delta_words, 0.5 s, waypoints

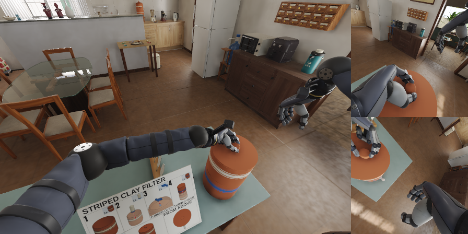R 453 382 394, 33 89 -32, -35 43 83, 42, tips 16 18 124, 21 75 125, 4 75 125, -12 76 122, -28 78 109. L 244 467 355, 72 66 -22, -26 -4 -96, 24, tips 15 -26 124, 24 -64 126, 6 -67 125, -10 -43 56, -22 -42 51. Base. Head -12 41. Camera 800, 0 66 75, 100 0 0

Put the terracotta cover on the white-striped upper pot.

R up 1 open 1t500500500i500500500r500500500 L near 2 tipaway 0 open 11t500507500i500491500m500492500r500501500l501501500 B500500501
